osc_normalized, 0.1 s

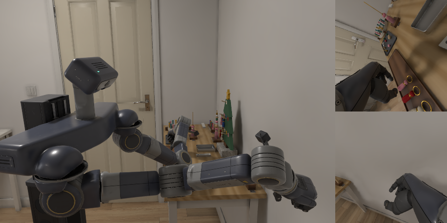R 652 -45 264, -14 55 -82, 97 25 1, 14, tips 15 26 124, 15 67 126, 7 43 75, -10 41 66, -22 39 59. L 141 745 64, -41 -10 -91, 24 -97 0, 12, tips 15 -28 124, 16 -65 125, 6 -43 74, -10 -40 66, -22 -39 59. Base. Camera 495 -721 664, -24 94 -24, 97 24 -2

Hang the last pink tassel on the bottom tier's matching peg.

[0.000, 0.000, 0.000, 0.000, 0.000, 0.000, 0.70, 0.000, 0.000, 0.000, 0.000, 0.000, 0.000, 0.000, 0.000, 0.000, 0.000, 0.000, 0.000, 0.000, 0.000, 0.000, -0.003, 0.000, -0.006, 0.000, 0.000, 0.000, 0.75, 0.000, 0.000, 0.000, 0.000, 0.000, 0.000, 0.000, 0.000, 0.000, 0.000, 0.000, 0.000, 0.000, 0.000, 0.000, 0.000, 0.000, 0.000]
